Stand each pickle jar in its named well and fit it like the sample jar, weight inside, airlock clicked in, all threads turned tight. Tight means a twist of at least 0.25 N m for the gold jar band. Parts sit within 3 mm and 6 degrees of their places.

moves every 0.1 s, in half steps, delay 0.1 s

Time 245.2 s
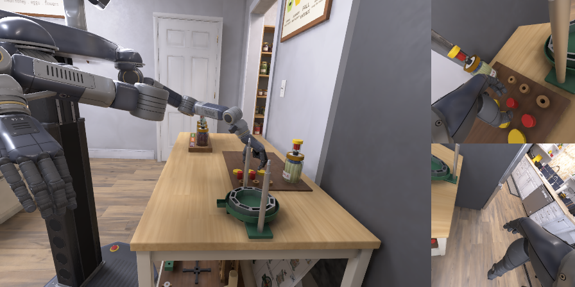C516 R428549330500600500586500449096t515488623i521606624m504606625r487607622l472604602e453513392 L546585455500600501406500535042t515482624i524425626m506424625r490460566l478460559e466530521

hold
hold
L498498501
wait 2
L498498501
L500498503
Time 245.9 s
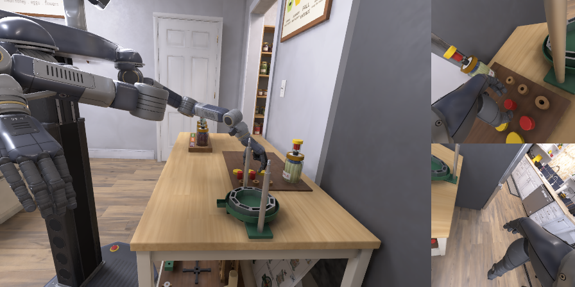C516 R427549330500600500586500449096t515488623i521606624m504606625r487607622l472604602e453513392 L546585455500600500406500535042t515482624i524425626m506424625r490460566l478460559e466530520

hold
hold
hold
L497512502t500495500i500505500m500505500
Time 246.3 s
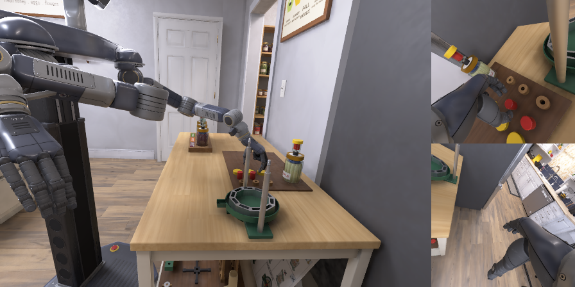C516 R427549330500600500586500449096t515488623i521606624m504606625r487607622l472604602e453513392 L546585455500600500406500535042t515482624i524425626m506424625r490460566l478460559e466530520

L497522502
L498522501t500495500i500506500m500505500
L498514501500500500500t500496500i500506500m500505500
L498506501t500496500i500506500m500505500
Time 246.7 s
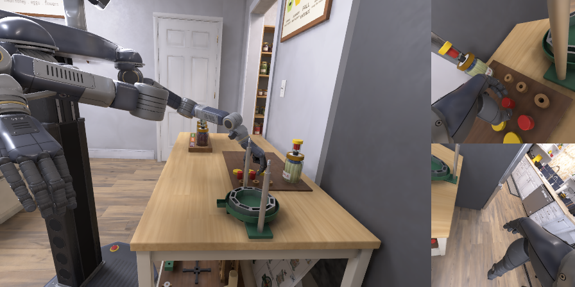C516 R427549330500600500586500449096t515488623i521606624m504606625r487607622l472604602e453513392 L546590455500600500406500535031t515477624i524432626m506430625r490460566l478460559e465532520

Lt500496500i500506500m500505500
L497498500t500496500i500506500m500505500
Lt500496500i500506500m500505500
Lt499500500i500502500m500505500
